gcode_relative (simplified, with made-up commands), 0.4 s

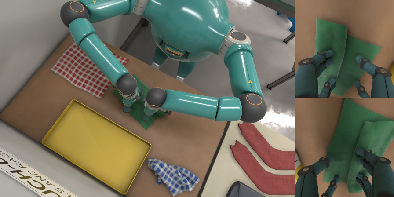R 478 -37 830, -8 6 -100, -100 -4 8, 55, tips 0 -36 145, 12 36 147, -12 36 147. L 469 47 825, -6 -6 -100, 100 3 -6, 55, tips 0 36 145, 12 -35 146, -12 -36 147. Base. Camera 700 101 1669, -31 -10 -95, -49 87 7

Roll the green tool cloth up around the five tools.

T1 G91 G1 X-7.2 Y1.2 Z-0.6
T2 G91 G1 X-7.9 Y1.1 Z2.3 A0.0 B0.0 C0.0 S53.6
